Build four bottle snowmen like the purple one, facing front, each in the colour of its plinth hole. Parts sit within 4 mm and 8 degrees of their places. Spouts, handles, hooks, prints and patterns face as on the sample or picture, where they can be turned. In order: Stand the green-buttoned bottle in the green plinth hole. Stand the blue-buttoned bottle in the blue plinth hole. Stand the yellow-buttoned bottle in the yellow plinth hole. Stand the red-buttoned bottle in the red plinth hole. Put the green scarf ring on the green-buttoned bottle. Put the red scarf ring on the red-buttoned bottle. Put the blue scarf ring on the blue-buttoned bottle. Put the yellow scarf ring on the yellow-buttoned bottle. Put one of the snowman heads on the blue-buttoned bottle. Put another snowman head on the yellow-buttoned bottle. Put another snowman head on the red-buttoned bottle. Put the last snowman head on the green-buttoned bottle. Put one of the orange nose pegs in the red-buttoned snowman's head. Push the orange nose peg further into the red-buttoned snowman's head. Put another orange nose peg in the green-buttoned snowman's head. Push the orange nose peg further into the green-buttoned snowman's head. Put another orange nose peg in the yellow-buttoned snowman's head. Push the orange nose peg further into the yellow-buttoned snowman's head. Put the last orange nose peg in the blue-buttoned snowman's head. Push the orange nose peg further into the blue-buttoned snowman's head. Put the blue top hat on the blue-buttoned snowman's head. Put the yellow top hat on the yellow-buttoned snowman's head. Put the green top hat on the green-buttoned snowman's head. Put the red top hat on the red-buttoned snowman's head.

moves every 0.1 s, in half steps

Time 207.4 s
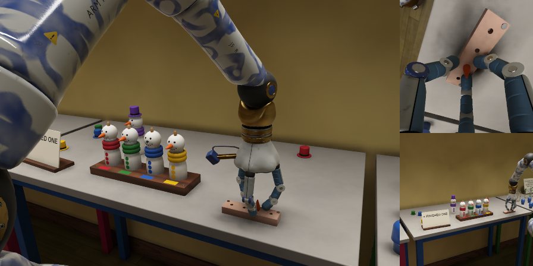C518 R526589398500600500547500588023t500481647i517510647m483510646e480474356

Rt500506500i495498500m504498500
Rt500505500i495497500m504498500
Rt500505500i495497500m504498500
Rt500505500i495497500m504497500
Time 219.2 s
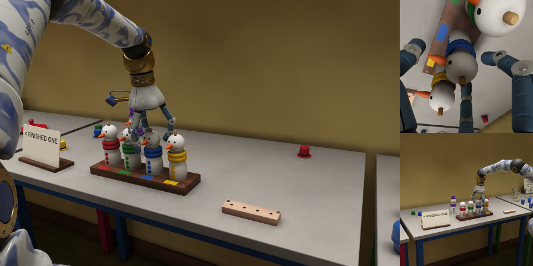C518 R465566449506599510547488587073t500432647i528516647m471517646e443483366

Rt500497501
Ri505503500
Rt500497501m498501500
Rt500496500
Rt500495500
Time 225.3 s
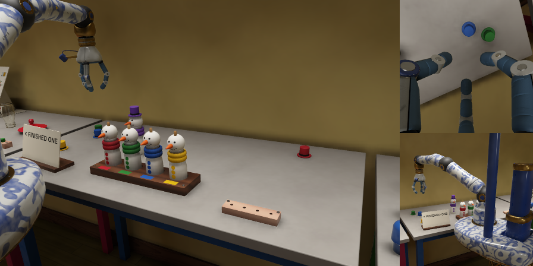C518 R395546546500600500499500600045t500469647i526515647m473515647e380484465

hold
hold
hold
hold
hold
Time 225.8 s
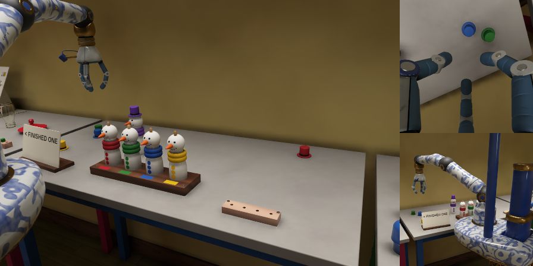C518 R395546545500600500499500600045t500469647i526515647m473515647e380484465

R492526499
R486556499
R484584499
R488604499
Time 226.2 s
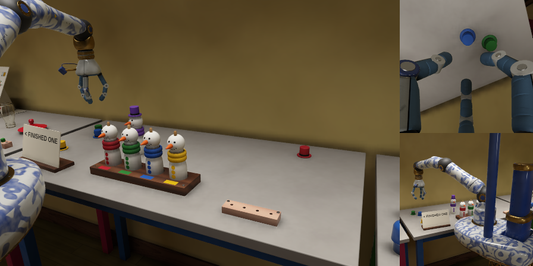C518 R392560545500600500499500600045t500469647i526515647m473515647e378485466

R492612501
R498612500
R500596500
R500576500
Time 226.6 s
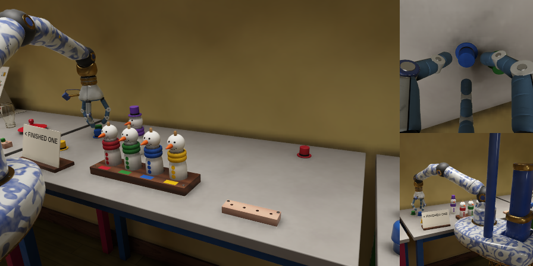C518 R391583545500600499499501600045t500469647i526515647m473515647e377493470

R500556498
R500538498
R500518500
hold
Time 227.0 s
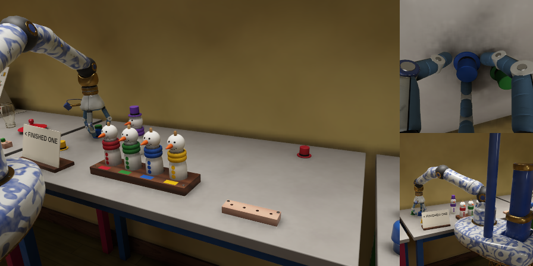C518 R391590545500600500499500600045t500469647i526515647m473515647e377497471

hold
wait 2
R502500502t500503500i498499500m503499500
R504502502t500505500i496498500m505497500
Rt500505500
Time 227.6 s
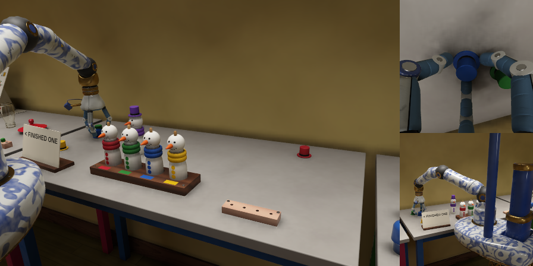C518 R392590545500600500499500600041t500472647i525514647m476514647e377497471

Rt500505500i496498500m505497500
Rt500505500i496498500m505497500
Rt500505500i496497500m505497500
Rt500505500i496497500m505497500
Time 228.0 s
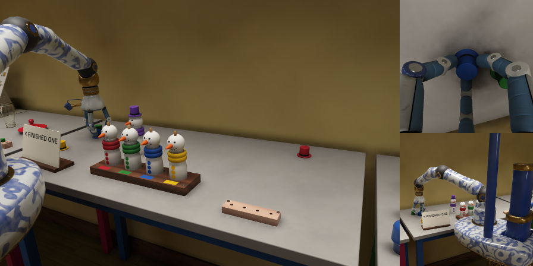C518 R392590545500600500499500600029t500478647i520512647m481511647e377497471

R500498500t500505500i496497500m505497500
R500492500t500504498i495498498m505497497
R500486500t500509495i488493493m513493492
R500480500t500515492i480489489m519489488
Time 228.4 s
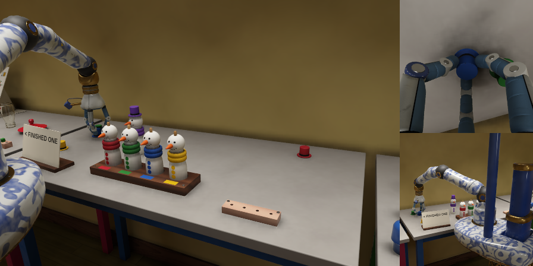C518 R392589545500600500499500600025t500480646i519511647m483510646e377496471

R500478500t500516492i480489488m520489488
R500486500i480489489m519489489
Rt500515493
hold
hold
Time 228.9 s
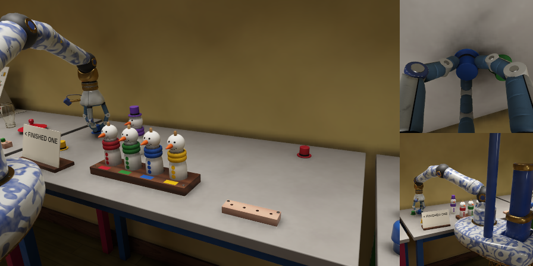C518 R392586546500600500499500600024t500481646i518511646m484509646e377495471

R504476494
R509450487
R524432468500498500500e498442472
R539428449500496500500
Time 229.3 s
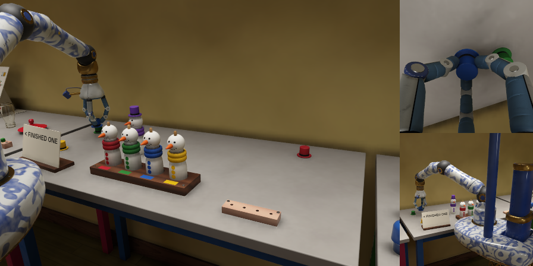C518 R394577542500600500498500600024t500481646i518511646m484509646e377487467

R548432435500496500500
R555438426498496500500
R559446422498494500500
R563452420498494500500
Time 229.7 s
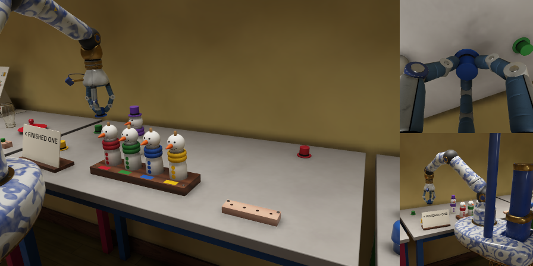C518 R406563527500600501494499600024t500481646i518511646m484509646e380470455

R563456418498494500500
R563458418498492500500
R562460416498492500500
R564464413496492500500
